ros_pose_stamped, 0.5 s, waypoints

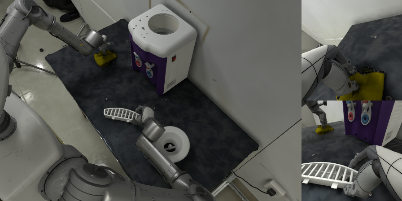R 481 -27 29, -21 53 -82, 93 36 0, 40, tips 14 21 134, 25 79 136, 7 76 135, -11 71 131. L 706 424 28, 0 0 -100, -76 -66 0, 13, tips 14 -26 135, 26 -53 135, 7 -57 137, -11 -52 131. Base. Camera 100 -424 1088, 41 32 -85, 64 -77 1
right_pose: {position: {x: 0.4807, y: -0.0267, z: 0.0285}, orientation: {x: -0.538, y: -0.788, z: -0.170, w: 0.247}}
right_gripper: {position: 0.0400}
right_thumb: {thumb_x: 0.0138, thumb_y: 0.0213, thumb_z: 0.1342}
right_index: {index_x: 0.0254, index_y: 0.0792, index_z: 0.1355}
right_middle: {middle_x: 0.0071, middle_y: 0.0758, middle_z: 0.1353}
right_ring: {ring_x: -0.0114, ring_y: 0.0714, ring_z: 0.1314}
left_pose: {position: {x: 0.7062, y: 0.4243, z: 0.0281}, orientation: {x: -0.910, y: 0.415, z: -0.001, w: 0.001}}
left_gripper: {position: 0.0131}
left_thumb: {thumb_x: 0.0145, thumb_y: -0.0261, thumb_z: 0.1347}
left_index: {index_x: 0.0259, index_y: -0.0533, index_z: 0.1355}
left_middle: {middle_x: 0.0070, middle_y: -0.0574, middle_z: 0.1368}
left_ring: {ring_x: -0.0114, ring_y: -0.0522, ring_z: 0.1315}
base: {forward: 0.0000, left: 0.0000, turn_left: 0.000}

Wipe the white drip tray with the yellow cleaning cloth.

right_pose: {position: {x: 0.4811, y: -0.0265, z: 0.0283}, orientation: {x: -0.537, y: -0.788, z: -0.170, w: 0.247}}
right_gripper: {position: 0.0253}
right_thumb: {thumb_x: 0.0148, thumb_y: 0.0403, thumb_z: 0.1302}
right_index: {index_x: 0.0242, index_y: 0.0681, index_z: 0.1334}
right_middle: {middle_x: 0.0068, middle_y: 0.0705, middle_z: 0.1334}
right_ring: {ring_x: -0.0112, ring_y: 0.0688, ring_z: 0.1305}
left_pose: {position: {x: 0.6987, y: 0.4186, z: 0.0641}, orientation: {x: -0.910, y: 0.415, z: -0.001, w: 0.001}}
left_gripper: {position: 0.0000}
left_thumb: {thumb_x: 0.0205, thumb_y: -0.0693, thumb_z: 0.1182}
left_index: {index_x: 0.0191, index_y: -0.0331, index_z: 0.1247}
left_middle: {middle_x: 0.0055, middle_y: -0.0412, middle_z: 0.1297}
left_ring: {ring_x: -0.0114, ring_y: -0.0510, ring_z: 0.1309}
base: {forward: 0.0001, left: 0.0000, turn_left: 0.000}
